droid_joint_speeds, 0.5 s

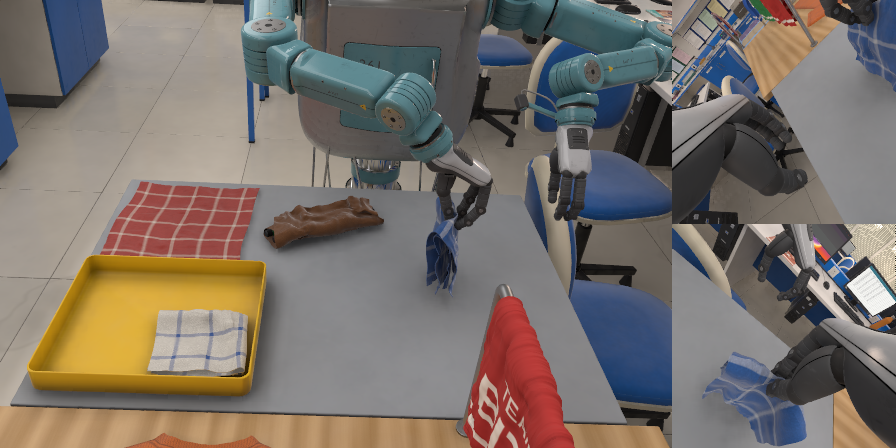R joints 93 2 -86 57 105 -59 -39, 554 94 141, 1 1 -100, 5 100 1, 0, tips 15 35 126, 21 49 125, 5 48 126. L joints 67 71 -65 131 45 -72 63, 470 284 123, 2 0 -100, -100 -1 -2, 40, tips 15 -19 124, 21 -74 125, 4 -74 125. Torso joints 270. Base. Camera 1390 -118 685, -83 2 -56, -1 100 5

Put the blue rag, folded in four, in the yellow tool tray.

[0.16, 0.30, -0.12, 0.46, -0.31, 0.23, 0.75, 1.00, 0.000, 0.000, 0.000, 0.000, 0.000, 0.000, 0.000, 0.000, 0.000, 0.00, 0.00, 0.00, 0.00, 0.00, 0.00, 0.00, 0.59, 0.000, 0.000, 0.000, 0.000, 0.000, 0.000, 0.000, 0.000, 0.000, 0.000, 0.000, 0.000, 0.000]
